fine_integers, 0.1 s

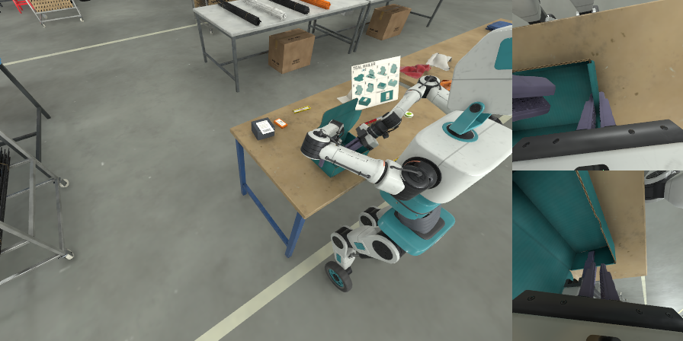R 377 81 915, 30 50 -81, -86 51 0, 11. L 432 137 816, 0 0 -100, 1 100 0, 9. Base. Camera -32 857 1721, 53 -33 -78, -53 -85 -1
37700,8100,91508,-12737,22262,4070,1145,43151,13686,81603,162,31403,-9,885,0,0,0

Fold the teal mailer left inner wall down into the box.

37614,12354,90107,-12096,21161,4791,845,43038,13688,81208,164,31426,-45,724,-3,-6,-2
